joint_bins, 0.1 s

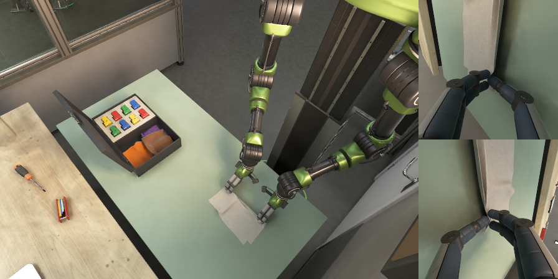R joints -39 -14 89 -3 -71 38, 395 -52 877, 71 2 -71, 71 2 71, 0, tips 0 -8 144, 12 8 146, -12 8 146. L joints -22 -21 94 -3 -69 25, 391 143 876, 71 2 -71, -71 -2 -71, 0, tips 0 8 146, 12 -5 147, -12 -5 147. Torso joints 841. Base. Camera 850 246 2084, -39 -39 -83, -74 67 3

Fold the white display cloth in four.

129 128 129 128 127 127 1 128 124 129 128 131 128 128 131 129 129 128 129 128 127 127 0 128 133 129 128 123 129 128 123 128 128 128 128 128
